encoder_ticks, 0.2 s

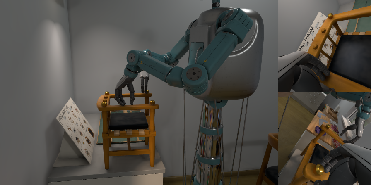R joints 26 45 -39 117 69 -70 -28, 353 -146 1106, 0 0 -100, 26 97 0, 31, tips 15 26 124, 25 73 126, 6 69 126. L joints 39 23 -43 97 38 -85 13, 467 121 1105, -18 10 -98, -84 51 21, 29, tips 15 -25 124, 24 -69 124, 6 -68 125. Torso joints 551. Base. Camera 494 1166 1387, -8 -97 -22, -100 8 -1
2341,2559,1600,3379,2831,1255,1724,31,15,26,124,25,73,126,6,69,126,2497,2314,1563,3148,2486,1082,2195,29,15,-25,124,24,-69,124,6,-68,125,551,0,0,2048

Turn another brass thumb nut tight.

2358,2559,1607,3338,2856,1252,1688,27,15,26,124,24,67,125,6,68,125,2494,2309,1553,3125,2483,1082,2189,37,15,-25,124,26,-85,126,7,-68,125,550,0,0,2048
